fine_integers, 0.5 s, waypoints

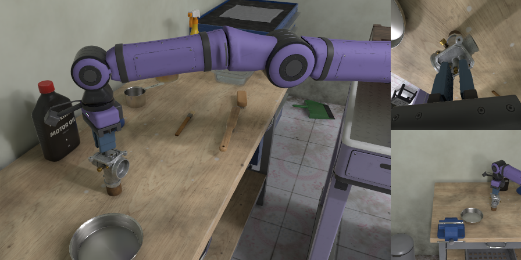R 723 -803 154, 1 0 -100, -49 -87 0, 14. Camera 1234 -332 622, -76 -35 -55, -42 91 -1
72250,-80287,15423,-30387,7917,-143,1365

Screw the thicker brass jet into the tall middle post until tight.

72278,-80265,15501,-30375,-8263,-191,1365
